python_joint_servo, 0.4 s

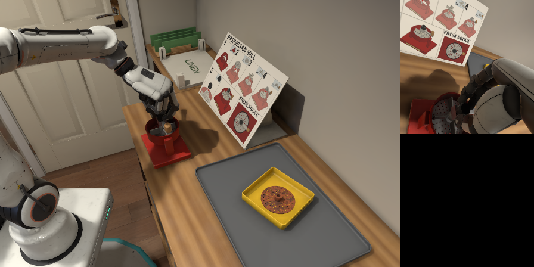R joints -66 -8 119 -60 72 69, 351 366 166, 0 1 -100, 100 -9 0, 19, tips 22 44 177, 34 84 178, 9 85 177, -14 60 80, -31 59 72. Torso joints 395. Camera 528 -448 786, -4 75 -66, 100 2 -4
arm.servo_j([-1.153, -0.139, 2.083, -1.051, 1.264, 1.206])
arm.gripper.move(0.019)
arm.move_thumb(0.022, 0.044, 0.177)
arm.move_index(0.034, 0.084, 0.178)
arm.move_middle(0.009, 0.085, 0.177)
arm.move_ring(-0.014, 0.060, 0.080)
arm.move_little(-0.031, 0.059, 0.072)
torso.move(0.395)

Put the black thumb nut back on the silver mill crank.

arm.servo_j([-1.179, 0.134, 1.784, -1.174, 1.868, 1.520])
arm.gripper.move(0.004)
arm.move_thumb(0.021, 0.057, 0.173)
arm.move_index(0.032, 0.077, 0.175)
arm.move_middle(0.009, 0.081, 0.176)
arm.move_ring(-0.015, 0.061, 0.079)
